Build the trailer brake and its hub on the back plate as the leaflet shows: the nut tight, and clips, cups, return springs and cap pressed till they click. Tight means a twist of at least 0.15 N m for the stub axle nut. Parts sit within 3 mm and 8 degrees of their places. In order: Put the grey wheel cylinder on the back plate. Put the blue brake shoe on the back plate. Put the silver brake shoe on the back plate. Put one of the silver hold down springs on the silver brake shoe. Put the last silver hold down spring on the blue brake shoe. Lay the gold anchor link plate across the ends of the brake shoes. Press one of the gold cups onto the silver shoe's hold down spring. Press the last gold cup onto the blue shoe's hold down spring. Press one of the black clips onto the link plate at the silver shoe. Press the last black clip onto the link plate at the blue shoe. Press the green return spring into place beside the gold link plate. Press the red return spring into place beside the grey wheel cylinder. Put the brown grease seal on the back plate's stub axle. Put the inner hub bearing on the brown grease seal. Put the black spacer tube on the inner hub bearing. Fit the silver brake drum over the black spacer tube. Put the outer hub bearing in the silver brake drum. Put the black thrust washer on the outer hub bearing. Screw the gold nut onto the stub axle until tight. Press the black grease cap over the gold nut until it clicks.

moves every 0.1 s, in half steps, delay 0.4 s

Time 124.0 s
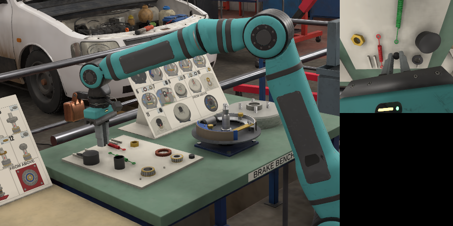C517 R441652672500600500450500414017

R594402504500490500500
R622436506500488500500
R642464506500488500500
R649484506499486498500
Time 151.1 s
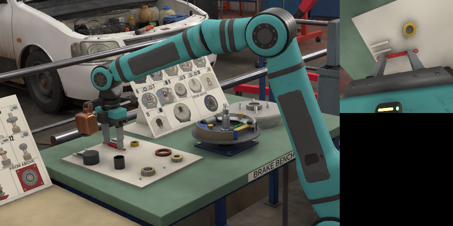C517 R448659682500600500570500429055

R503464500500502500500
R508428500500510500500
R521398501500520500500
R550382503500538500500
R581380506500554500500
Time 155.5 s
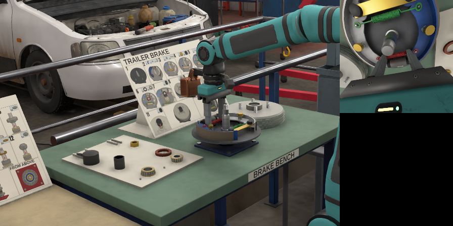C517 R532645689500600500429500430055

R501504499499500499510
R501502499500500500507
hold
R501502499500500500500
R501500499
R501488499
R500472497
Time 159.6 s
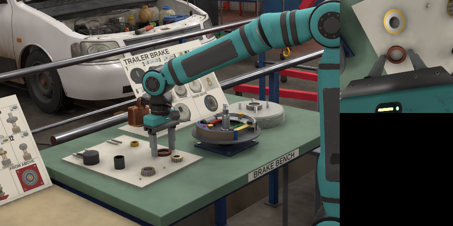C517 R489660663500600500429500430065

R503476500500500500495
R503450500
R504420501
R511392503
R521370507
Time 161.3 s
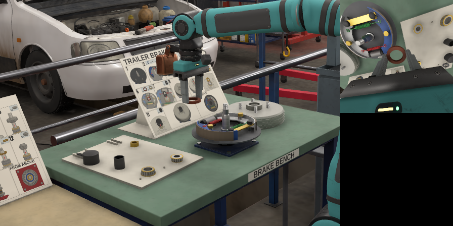C517 R519621674500600499429499430050

R535522509
hold
hold
hold
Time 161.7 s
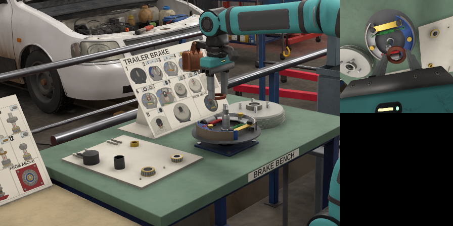C517 R536621679500600499428499430050

hold
hold
hold
R501502499
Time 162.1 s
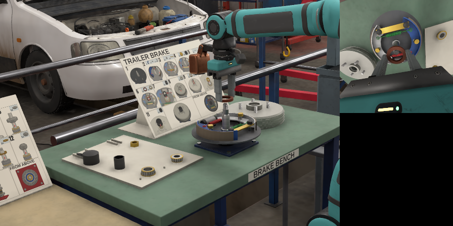C517 R540624680500600500429500430050

R501508499
R501516499
R501522499
R501532499
R501538499
R503544500
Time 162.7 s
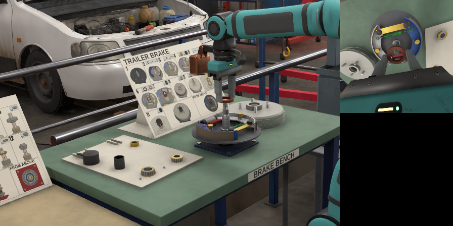C517 R540625680500600500429500430050

R503548500
R501550499
R501550499
R501548499
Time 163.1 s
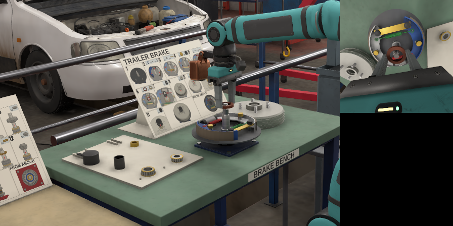C517 R540630680500600500429500430050

R501544499
R501540499
R501534499
R501528499
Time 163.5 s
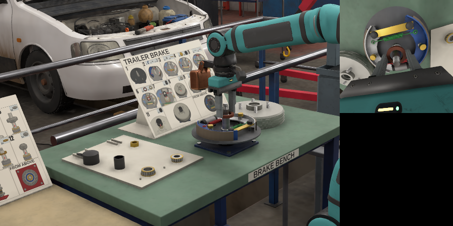C517 R540639680500600500429500430050

R501524499
R501516499
R501512499
R501508499
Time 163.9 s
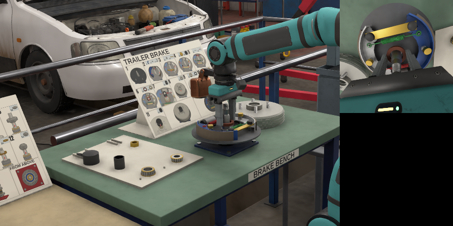C517 R540645680500600500429500430050

R501508499
hold
hold
hold
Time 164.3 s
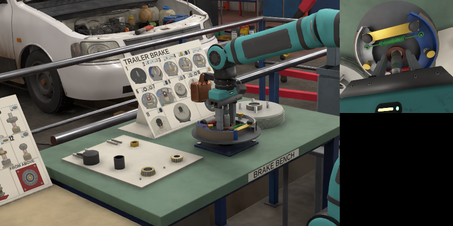C517 R540648680500600500429500430050

hold
R501498499500500500510
R501498499500500500508
hold
hold
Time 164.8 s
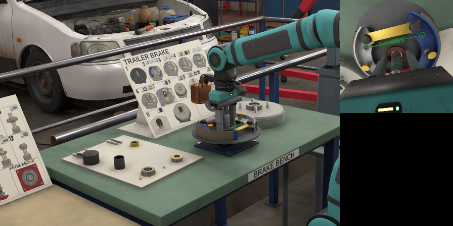C517 R540649680500600500429500430050

R501490499
R501474499
R501448499
R501418499
R500388500
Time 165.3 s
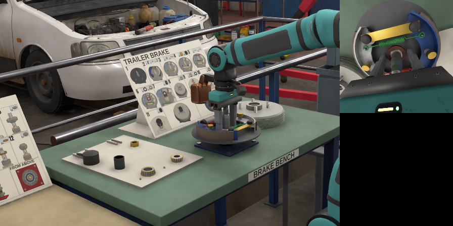C517 R540649680500600500429500430058

R501368499
R489370489
R466390466500502500500
R436424440
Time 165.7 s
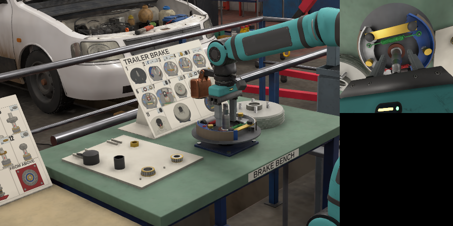C517 R540640680500600500429500430058

R411456419500504500500
R397480406499506501500
R389492399499508501500
R384498396499508501500
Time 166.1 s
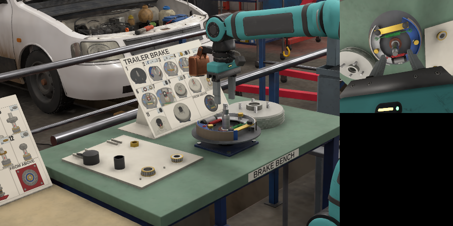C517 R538622678500600500428500430058

R384500396499508501500
R383500394499508501500
R383500394499508501500
R383500394499508502500
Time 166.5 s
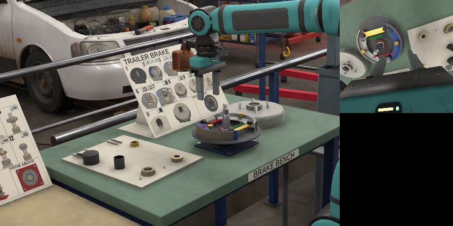C517 R522618664500600501426501433058

R385500395
R385502394499506502500
R385504394497506500500
R400530407497506500500
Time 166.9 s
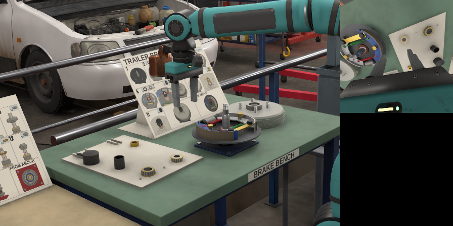C517 R504618648500600501423501436058

R428570433
R458610460499504502500
R482634481
R493638492
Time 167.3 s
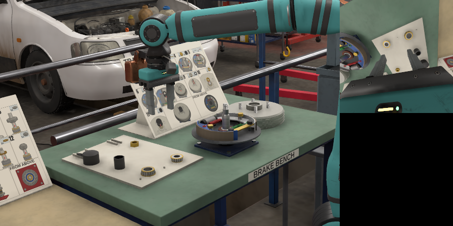C517 R486618632500600501421501438058

R500626497
R503604500
R503578500
R503552500
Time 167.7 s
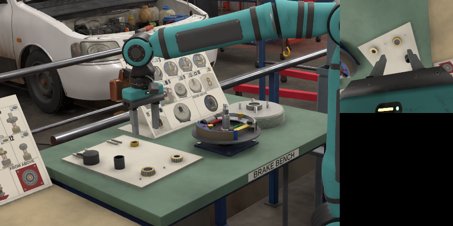C517 R478634626500600500420500440058

hold
hold
hold
hold
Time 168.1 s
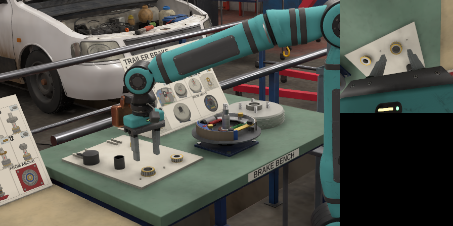C517 R478650626500600500420500440058

hold
R503508500
R504518501
R504530501
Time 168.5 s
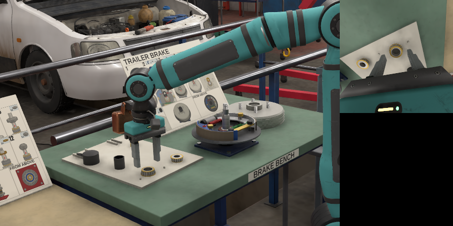C517 R478653626500600500420500440058

R502536501
R502534501
R502526501
R503516500
hold
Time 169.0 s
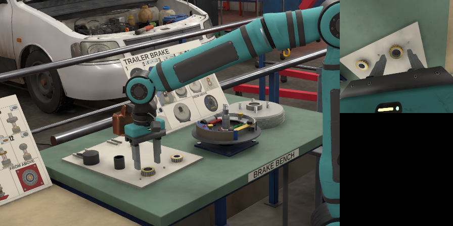C517 R478656626500600500420500440058

hold
hold
R502498501500500500481
hold
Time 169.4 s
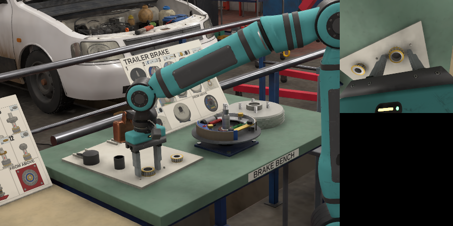C517 R478661626500600500420500440058

hold
hold
R503488500
R503474500500500500493
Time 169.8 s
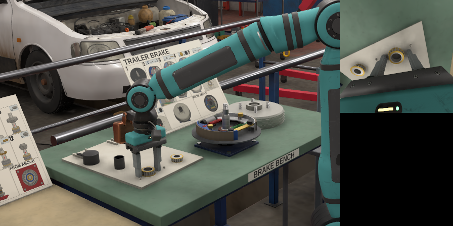C517 R478661626500600500420500440045

R503446500500500500504
R505416504
R513388510
R523368520
R540362533
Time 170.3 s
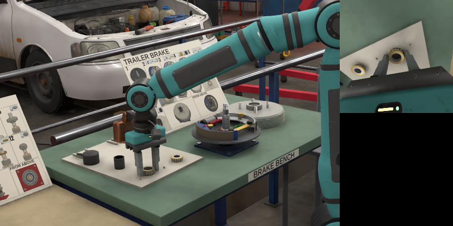C517 R478659626500600500420500440044

R558368549
R576386565
R593408580
R604434591
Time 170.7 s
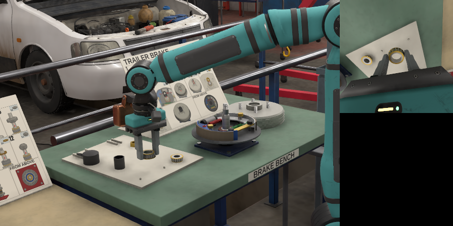C517 R480643627500600500420500440044

R612456597
R617474600
R620486603
R622494604
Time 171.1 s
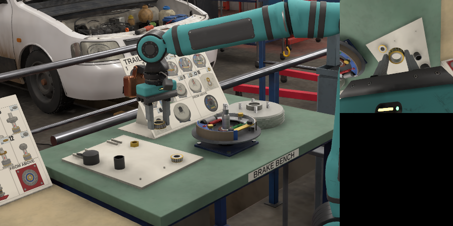C517 R492626638500600499420500440044

R622498604
R620500603
R620500603
R613500597
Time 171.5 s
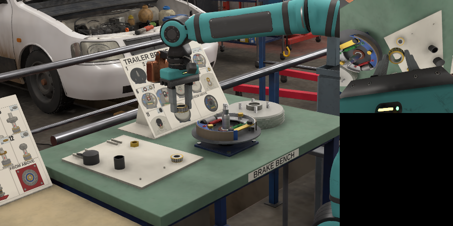C517 R507621651500600499420499440044

R602502587
R580510567
R554520545
R531522526
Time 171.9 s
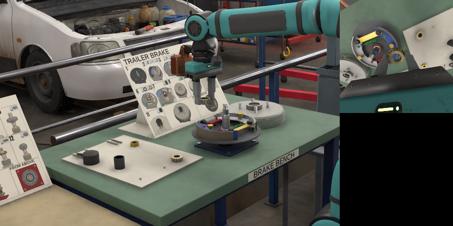C517 R527621669499600499420499440044

hold
hold
hold
hold
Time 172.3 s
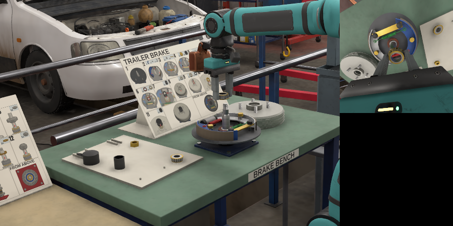C517 R539622679500600499420499440044

hold
R501504498
R501508498
R501518498
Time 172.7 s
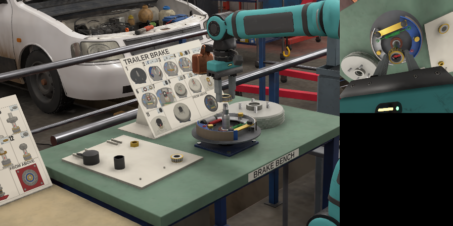C517 R540625680500600500420500440044

R501526498
R501538498
R501546498
R501552498
R501554498
